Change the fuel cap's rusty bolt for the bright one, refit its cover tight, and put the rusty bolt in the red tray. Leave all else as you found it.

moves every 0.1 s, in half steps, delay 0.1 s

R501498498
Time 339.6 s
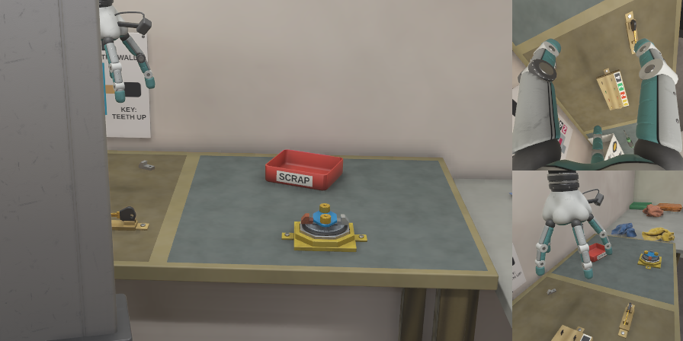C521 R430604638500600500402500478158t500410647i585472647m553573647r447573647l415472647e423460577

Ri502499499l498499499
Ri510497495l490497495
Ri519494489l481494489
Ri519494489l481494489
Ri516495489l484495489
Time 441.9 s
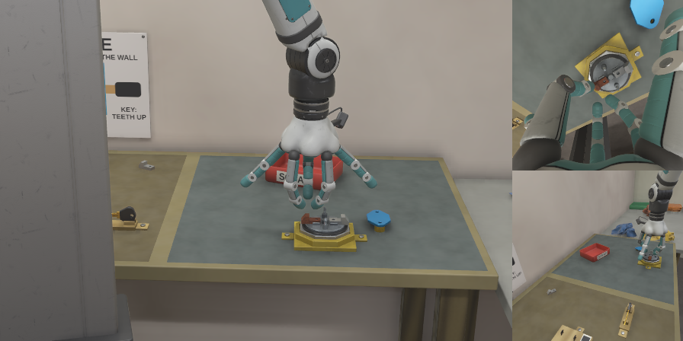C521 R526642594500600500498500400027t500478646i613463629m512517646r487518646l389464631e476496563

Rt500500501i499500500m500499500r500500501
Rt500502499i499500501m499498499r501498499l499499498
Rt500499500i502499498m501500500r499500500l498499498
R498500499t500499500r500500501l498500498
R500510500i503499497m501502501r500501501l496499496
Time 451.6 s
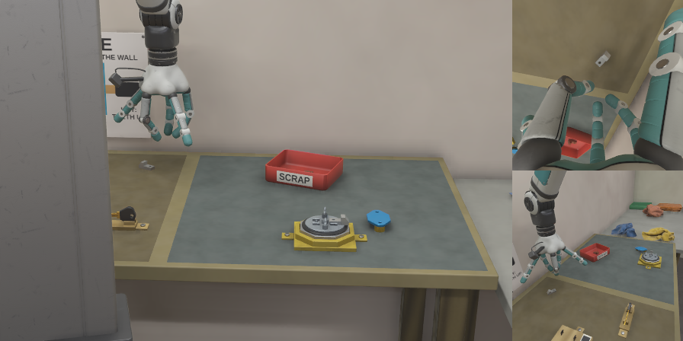C521 R452640679501600500566500575027t500478647i613463629m513517647r488517647l387463629e435511604

R467544503499484502500
R489544500
R496532499
R501514498
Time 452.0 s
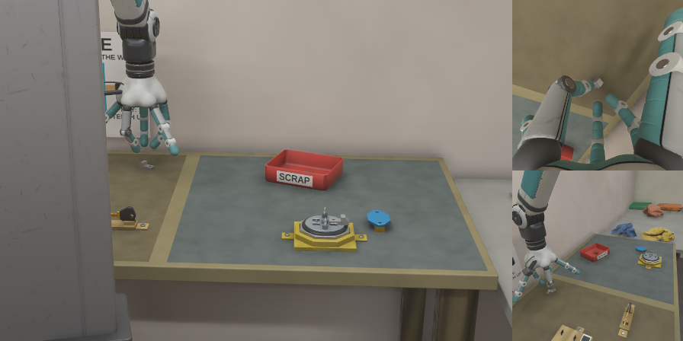C521 R442648680500600499553500585027t500478647i613463629m513517647r488517647l387463629e430516607

hold
hold
hold
hold
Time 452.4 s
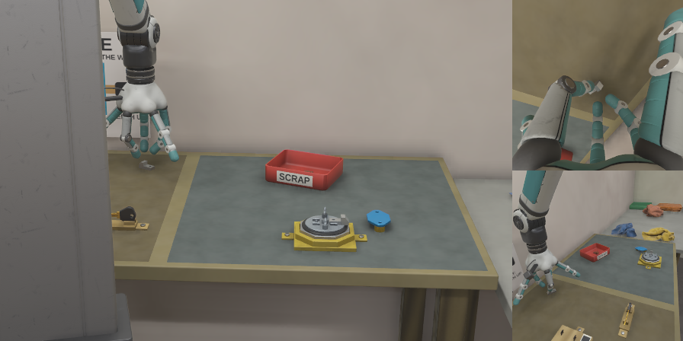C521 R442650680500600500553500584027t500478647i613463629m513517647r488517647l387463629e430517608

hold
hold
R500500500
hold
R501498498
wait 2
R501512498
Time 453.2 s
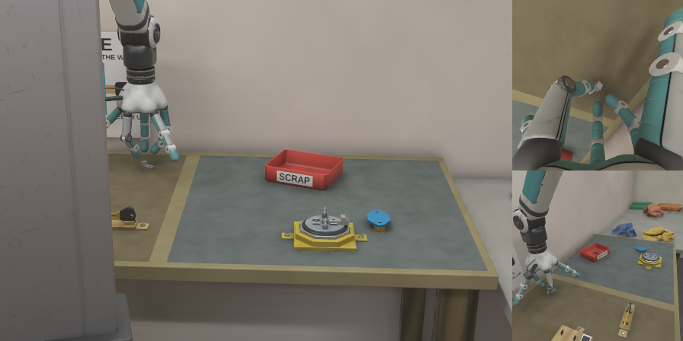C521 R442651680500600500554500584027t500478647i613463629m513517647r488517647l387463629e431517608

R501524498
R501528496
R501524496
R501514498
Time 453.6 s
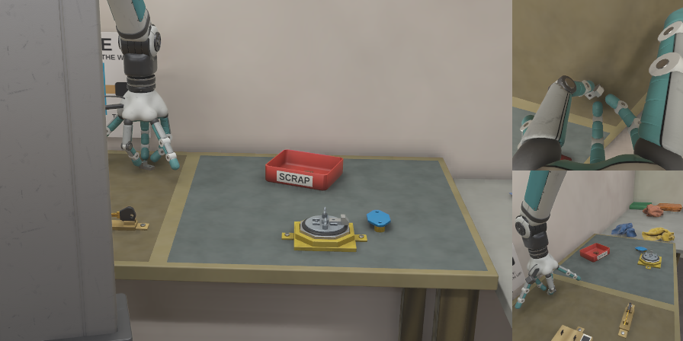C521 R443656680500600500554500584027t500478647i613463629m513517647r488517647l387463629e431520609

hold
R499500497
Rt500502500m498498500r501499500
Rt500506500m496495500r503496500
hold
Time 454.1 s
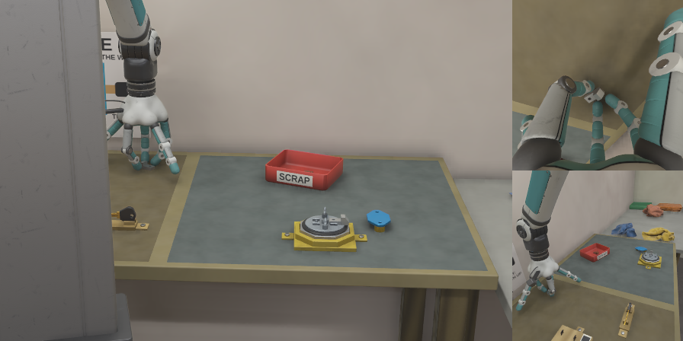C521 R442657680500600500554500584026t500479647i613463629m512517647r488517647l387463629e431522609

Rt500506500m496495500r503496500
Rt500506500m496495500r503496500
Rt500506500m496495500r503496500
Rt500501499m499499499r503495500
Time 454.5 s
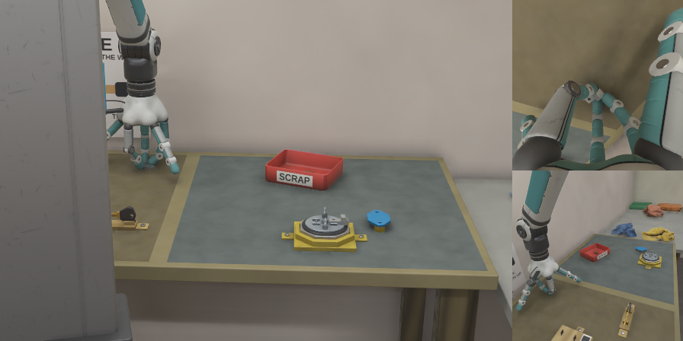C521 R442657680500600500554500584014t500485648i613463629m508512648r491512647l387463629e431522609

Rt500504498m498496498r501498499
Rt500507496i499500501m496493496r502496497l502501502
Rt500511494i495501504m494491494r504495495l506502505
Rt500511494i494502506r504494495
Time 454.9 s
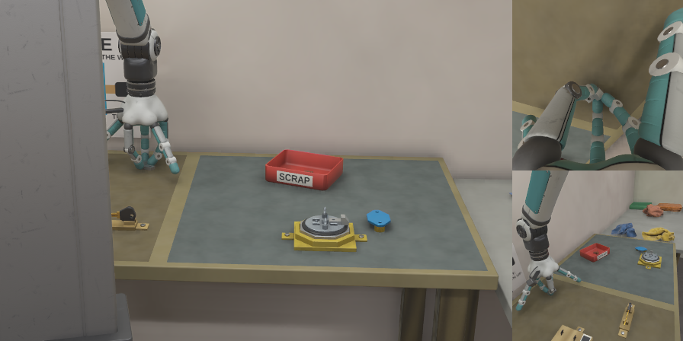C521 R442657680500600500554500584012t500486647i612464630m508511648r492511647l388463630e431522609

Ri494502505r504494496l506502505
Ri494502505m495491495l506502505
Rt500507496i494502505m497493496r502496498l506502505
Ri494502505l506502504
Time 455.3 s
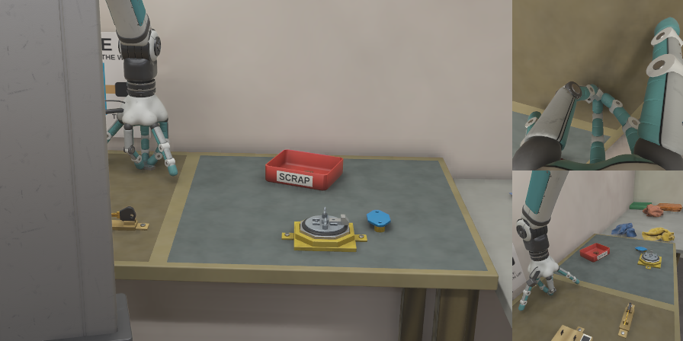C521 R442657680500600500554500584011t500487647i605466636m507511647r492511646l395466636e431522609

R501496498i494502504l506502504
R501492498t500508496i498501502l506502504
R501482498l507502504
R501458498i498501501l506502504
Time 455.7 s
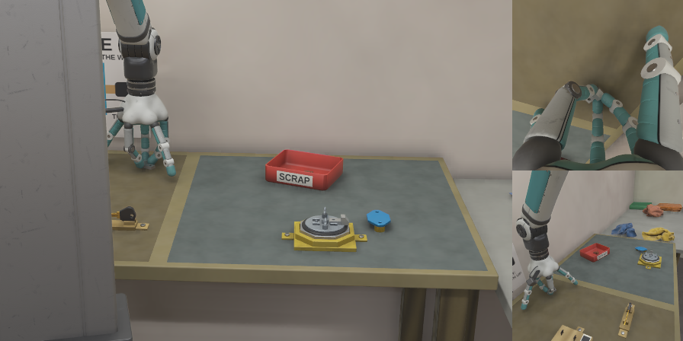C521 R443656680500600500554500584011t500486647i600468640m508511647r492511646l402468641e431521609

R504436495i498501501
R518426479500498500500l503501502
R536434460500494500500i497501501l501501500
R558460440500490500500
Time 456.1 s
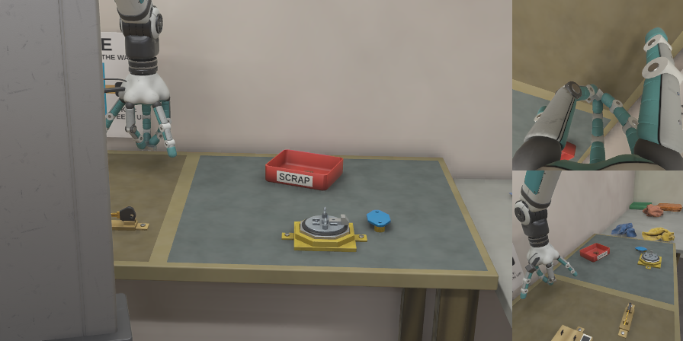C521 R445643677500600500552500585011t500486647i598468641m508511647r492511646l407470644e431512605

R569486427500486500500i496501502
R575498421500486500500i495501503l501500500
R575498421500486500500t500509496m497492496r503495497l502500501
R575498421498486499500t500509495i496501502m496491495
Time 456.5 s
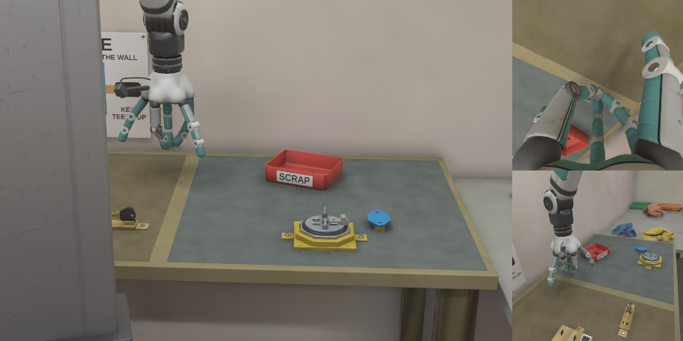C521 R460640662500600501544500590011t500486647i593470643m508511647r492511646l408470644e438502598

R573498420498486499500t500510495m496490495r504494497l502501501
R573498420500488500500t500510494r503494496
R573500420500488500500i499501500
R575498421499486497500t500509495m496491495r502495497
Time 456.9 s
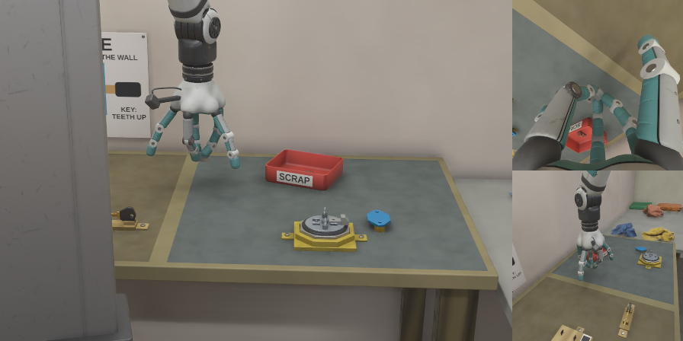C521 R476640645499600501535500594011t500487647i590471645m508511648r493511646l410471645e448497590

R573498420499486497500t500508496m496492496
R573498422500486500500m496491495
R573498422500486500500t500510495m495491495r503494497
R573498420498486499500
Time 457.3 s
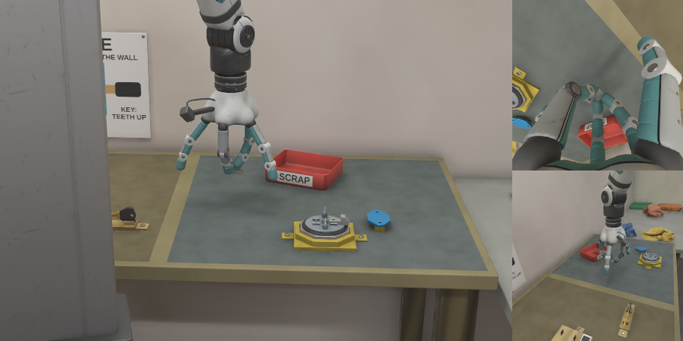C521 R493640628499600501524500597011t500486647i589471645m508511648r493511646l410471645e457494582

R573498420498486499500
R573498422501488498500
R573498422501488498500m495490494
R571498421498486499500
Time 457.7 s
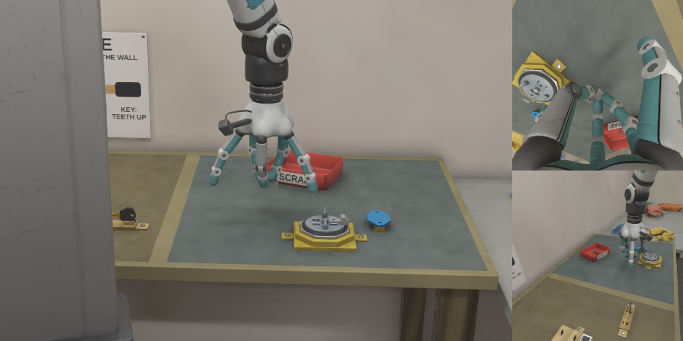C521 R509640612500600501515499599011t500487647i589471645m508511648r493511646l410471645e466494573

R569498425498486499500
R559502436500490500500
R546506449501492498500
R526516469t500509495m496491495r502495497l501500500
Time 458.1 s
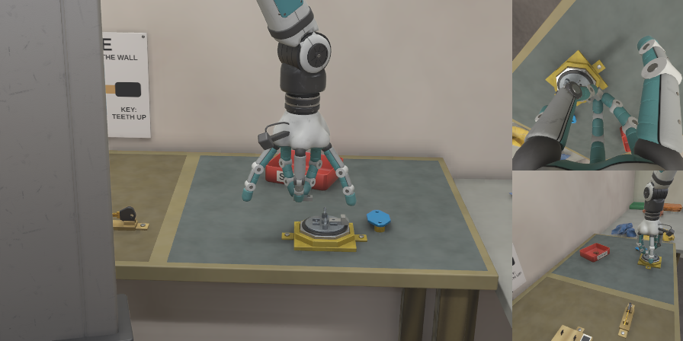C521 R523641597499600501506499600011t500487647i589471645m508511648r493511646l410471645e474495565

R509520488498498499500t500507496m497492496r501496498
R501514498i501499500l499500500
hold
R498498499501500498500
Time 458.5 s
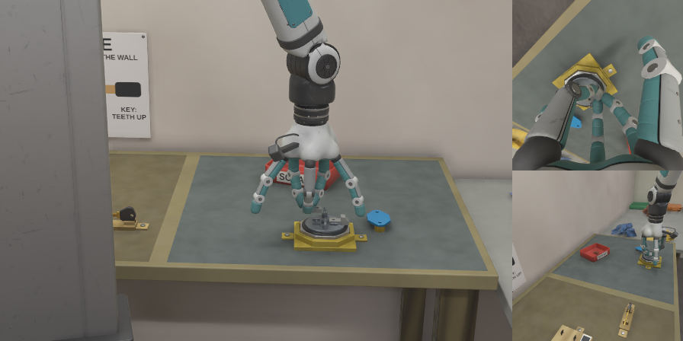C521 R526645594499600500504500600011t500486647i590471645m508511648r492511646l410471645e477498564

hold
hold
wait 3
R496498501
hold
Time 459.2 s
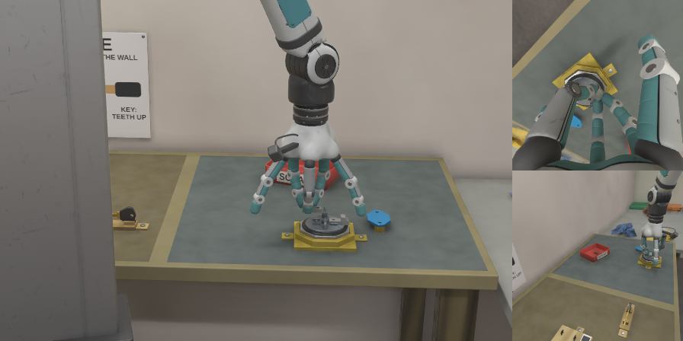C521 R526644594500600500504500600011t500486647i590470645m508511648r492511646l410471645e477497564

hold
hold
R501506498500506500500
R501514498500512500500
R499516497500510500500
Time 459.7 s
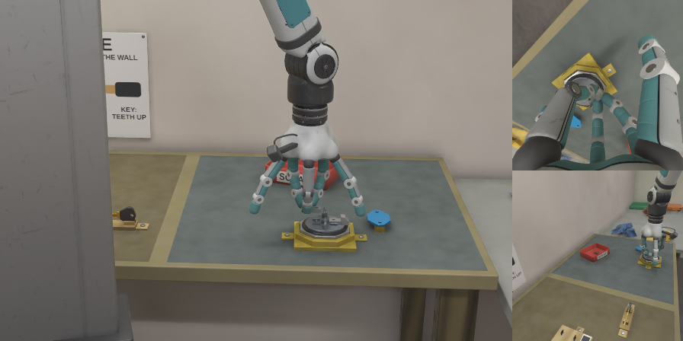C521 R526645594500600500505500600011t500486647i590470645m508511648r492511646l410471645e477498564

R499514497500506500500
R499510497
R498506499
R498504499
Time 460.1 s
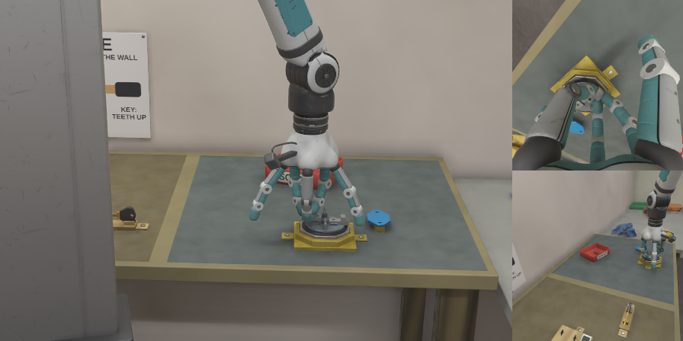C521 R526648594500600500511500599011t500486647i590470645m508511648r492511646l410471645e479500565

R498506499
hold
R498504499t501509495m496492495r500496499
Rt501510495m495491495l501500500
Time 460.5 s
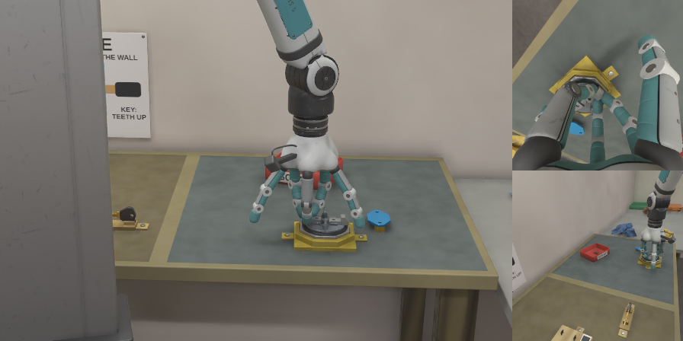C521 R526649594500600500511500599011t500486647i590470645m508511648r493511646l410471645e479501565

Rt501511494i499500500m494491494
Rt501511494r500496499
Rt501511494
R498498499t501511494m495491495
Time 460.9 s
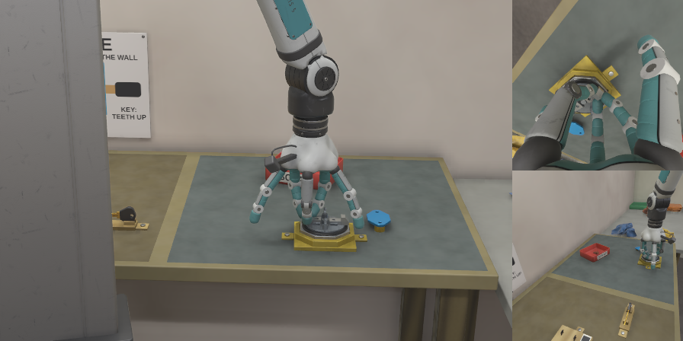C521 R526650594500600500511500599010t500486647i589471645m508510647r493510646l411471645e479501565

hold
hold
hold
R498498499
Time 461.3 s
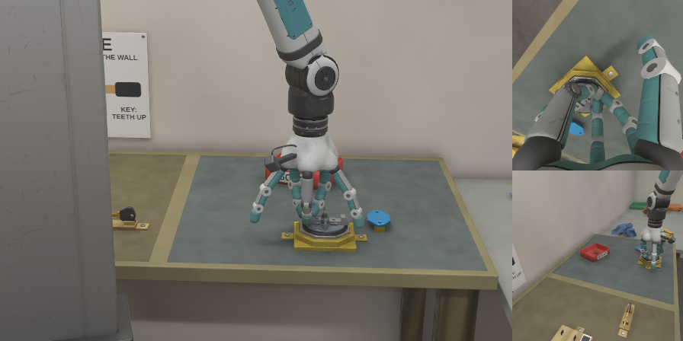C521 R526649594500600500511500599011t500486647i589471645m508510647r492510646l411471645e479501565

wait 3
Rt501511494r501497498
R498502499t500505497m498496497r500498499
R498504499500502500500t500499500m500501500r499500500
hold
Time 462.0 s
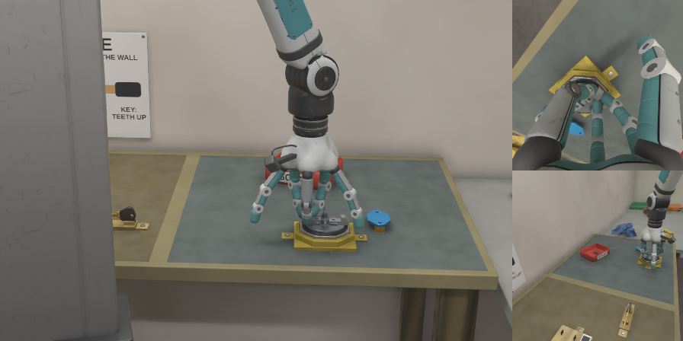C521 R526650594500600500511500599011t500485647i589471645m508511647r493510645l411471645e479501565

R499502497500500500500m501501500r499501501
R499500497500498500500t500500499m501501500r498502501
Rt500499499m501502500r498503501
Rt500496499i503499499m503505500r495507501l497499499
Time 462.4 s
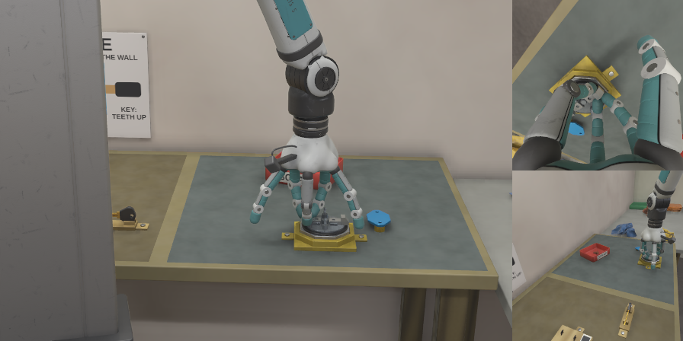C521 R526650594500600500511500599013t500483648i589471645m509512647r493510645l411471645e479501565

R498500499t500495499i512496493r493509501l488496493
Rt500497499i516495491r492510502l487496492
Rt500499500i515495490r493509503l485495490
R498496499t500501500i512496491m501500499r498503502l489496492
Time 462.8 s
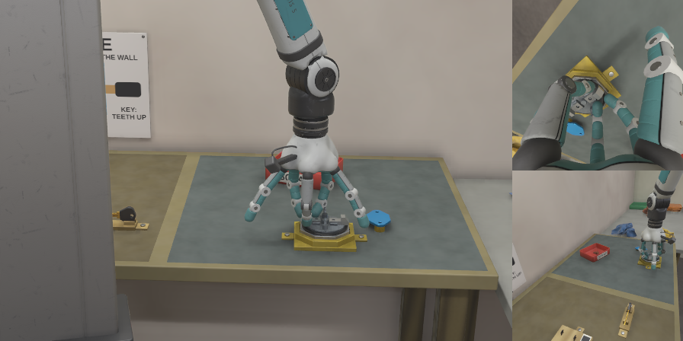C521 R526650594500600500511500599026t500479646i602467638m511516647r487517646l401468639e479501565

R498492499r502498500l492497494
R498488499i504499497l493498495
R498486499l495498496
R498480499i504499497
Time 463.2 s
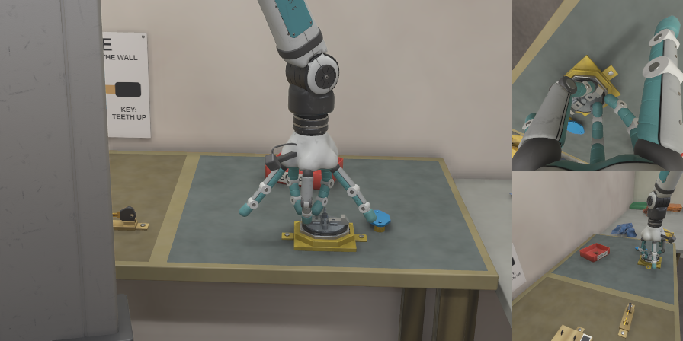C521 R526648594500600500511500599025t500480646i608465634m512516646r487517646l390464631e479500565

R498474499500504500500t500498500i504499496m501503500r499501500
R506468502500520500500t500494500m503505500r497504500
R513464505500540500500t500491500i504499496m505508500r495507500
R526474509500570500500t500489500i503499498m507509500r493509500
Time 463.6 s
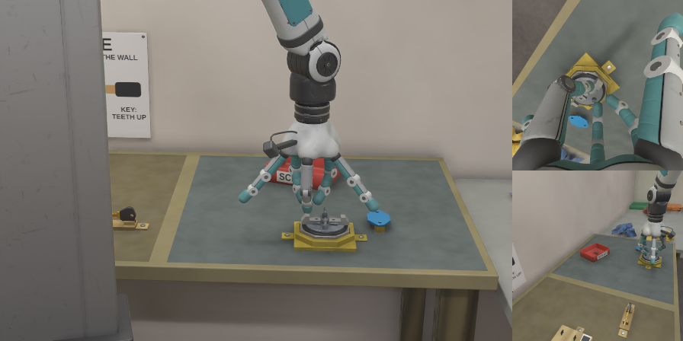C521 R527643595500600500521500598030t500477646i609464633m513518646r487519646l388463629e477497564

R535490515500594500500t500488500m507510500r493510500
R539498516500604500500t500488500i503499497m507510500r493510500
R539498516500606500500
R539498516500608500500
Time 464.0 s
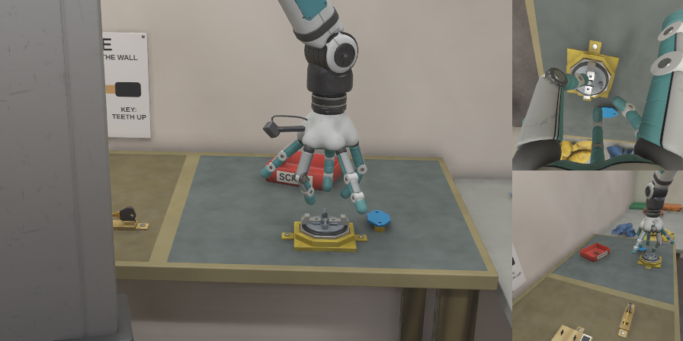C521 R535640598500600500578500562057t500462646i612464630m521529646r479529646l388463629e478499564

R539498516501608498500
R539498516501606498500m501501500r499501500
R539498516500606500500
R538500518500606500500
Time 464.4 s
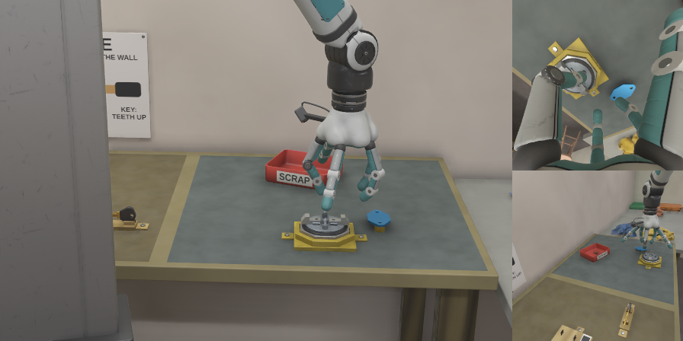C521 R543640602500600500599500487064t500460646i613463629m523532646r477532646l388463629e482504565

R538498518501606498500
R539498516501608498500
R539498516500608500500
R537500515500604500500
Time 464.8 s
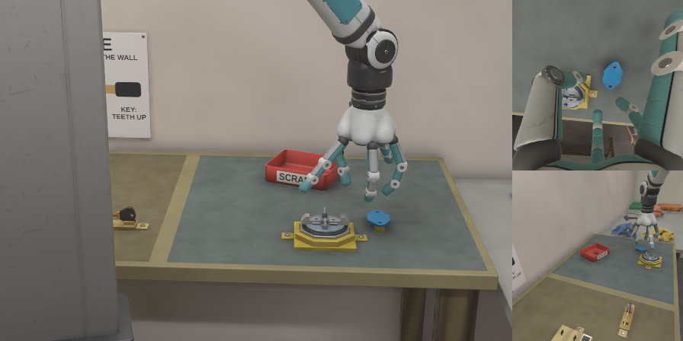C521 R552641606500600500559500419064t500460646i613463629m524532646r476532646l388463629e485510567

R533506514501596498500
R524528511501570498500
R513546505500540500500
R504544501500516500500
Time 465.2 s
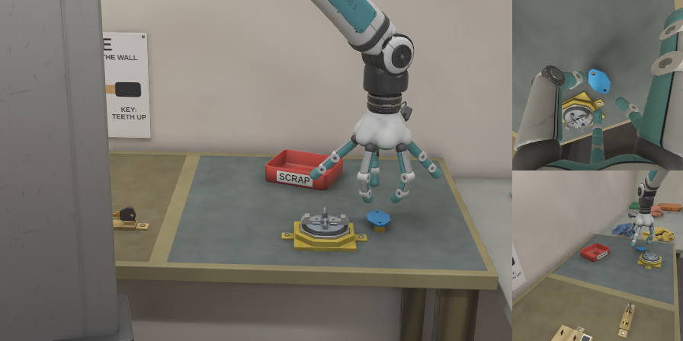C521 R559645609500600500502500400064t500460646i613463629m524532646r476532646l388463629e488518568

R500530500
R496514499
hold
hold
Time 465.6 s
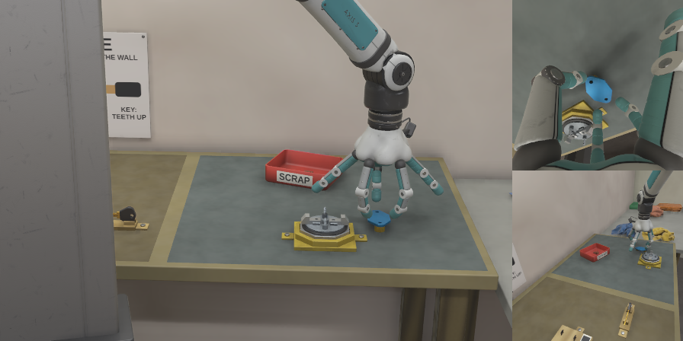C521 R559651609500600500498500400064t500460646i613463629m524532646r476532646l388463629e490524569

hold
R500510500
R500520500
R498524499
R499518502
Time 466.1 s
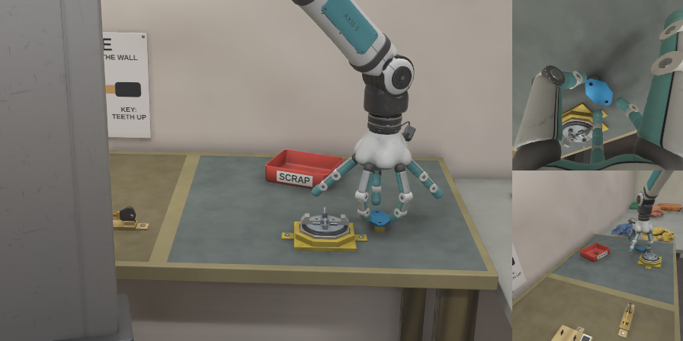C521 R559653609499600500499500400064t500460646i613463629m524532646r476532646l388463629e491526569

R497512501
hold
hold
R499498497t500501500m499499500r500499500
